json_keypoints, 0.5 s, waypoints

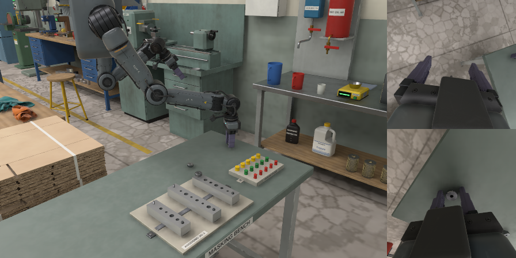R 566 -253 834, 0 0 -100, -12 -99 0, 40. L 430 202 1084, 57 0 -82, 0 -100 0, 94. Base. Camera 11 -1596 1526, 24 89 -39, 96 -27 -2
{"right": {"points": [566.5, -253.0, 954.3, 570.2, -223.0, 834.4, 562.8, -282.3, 834.2]}, "left": {"points": [362.0, 201.3, 1183.4, 430.1, 144.8, 1084.3, 429.6, 258.8, 1084.6]}, "base": [0.0, 0.0, 0.000]}

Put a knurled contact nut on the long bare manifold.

{"right": {"points": [566.4, -253.1, 954.6, 567.8, -242.8, 834.6, 565.3, -262.6, 834.5]}, "left": {"points": [361.9, 201.6, 1183.5, 429.9, 145.1, 1084.4, 429.5, 259.1, 1084.7]}}
